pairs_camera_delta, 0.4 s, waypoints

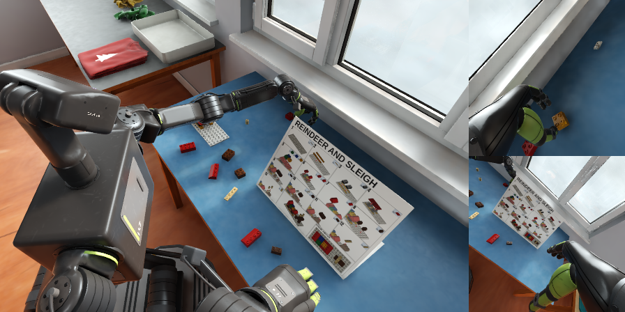R 69 253 493, 2 66 75, 78 -48 40, 96, tips 15 -12 123, 21 106 124, 4 106 125, -13 107 122, -28 104 102. L 294 -141 1192, 3 66 75, -98 17 -11, 43, tips 15 -18 124, 24 -76 125, 6 -76 125, -10 -41 66, -21 -39 60. Base. Camera 875, -2 -66 -75

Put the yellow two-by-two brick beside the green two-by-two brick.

R: position x=+0 y=+0 z=+0 rotation rx=+0.0 ry=+0.1 rz=-0.1 | L: position x=-1 y=+25 z=+20 rotation rx=+0.0 ry=+0.5 rz=+0.7 grip=-1 thumb thumb_x=+0 thumb_y=+0 thumb_z=+0 middle middle_x=+0 middle_y=+0 middle_z=+0 ring ring_x=+0 ring_y=+0 ring_z=-1 little little_x=+0 little_y=+0 little_z=+0 | base forward=+0 left=+0 turn_left=+0.0
